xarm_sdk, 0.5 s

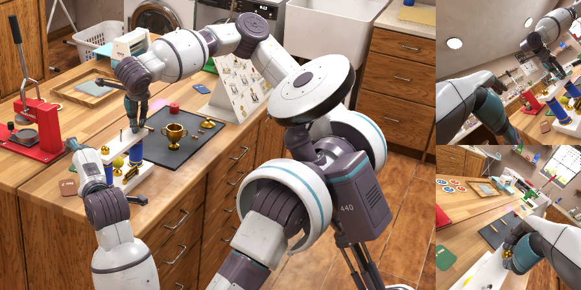R 693 80 179, 1 1 -100, 44 -90 0, 18, tips 18 39 153, 34 77 155, 8 78 154. L 566 430 222, 69 -31 -66, -60 28 -75, 119, tips 21 14 152, 30 -130 154, 6 -130 154. Base. Camera -403 1302 1081, 47 -73 -51, -81 -58 8
right.set_servo_cartesian([693.1, 80.4, 179.0, -179.8, -0.5, 26.2])
right.set_gripper_position(129)
right.move_thumb(18.5, 38.7, 153.1)
right.move_index(33.9, 76.7, 154.8)
right.move_middle(8.3, 77.6, 154.1)
left.set_servo_cartesian([565.6, 430.1, 222.3, -131.1, 0.3, -114.5])
left.set_gripper_position(850)
left.move_thumb(21.3, 13.5, 151.9)
left.move_index(29.9, -129.6, 153.6)
left.move_middle(5.8, -130.1, 154.5)
base.move(0.0, 0.0, 0.0)

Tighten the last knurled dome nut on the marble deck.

right.set_servo_cartesian([691.9, 80.5, 182.2, -180.3, -0.3, 78.2])
right.set_gripper_position(237)
right.move_thumb(20.3, 32.2, 153.0)
right.move_index(33.1, 84.3, 154.8)
right.move_middle(8.3, 87.0, 154.2)
left.set_servo_cartesian([565.0, 430.5, 222.5, -131.1, 0.2, -114.5])
